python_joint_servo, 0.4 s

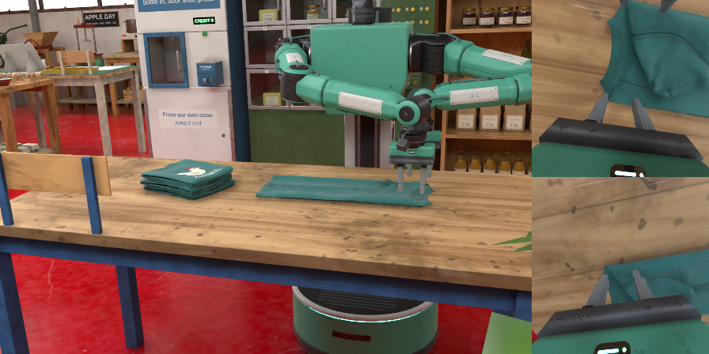R joints 83 -16 -96 54 -91 83 71, 584 221 51, -3 0 -100, 0 -100 0, 44. L joints 73 58 -89 132 68 -85 75, 432 229 50, 11 0 -99, -1 -100 0, 44. Torso joints 595. Base. Camera 2070 340 532, -90 -32 -29, -32 95 -5
right.servo_j([1.457, -0.278, -1.681, 0.949, -1.591, 1.450, 1.235])
right.gripper.move(0.044)
left.servo_j([1.275, 1.006, -1.552, 2.306, 1.191, -1.483, 1.303])
left.gripper.move(0.044)
torso.move(0.595)
base.move(0.000, 0.000, 0.000)

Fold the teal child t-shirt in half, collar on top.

right.servo_j([1.455, -0.280, -1.682, 0.946, -1.593, 1.446, 1.235])
left.servo_j([1.274, 1.006, -1.552, 2.306, 1.191, -1.481, 1.304])
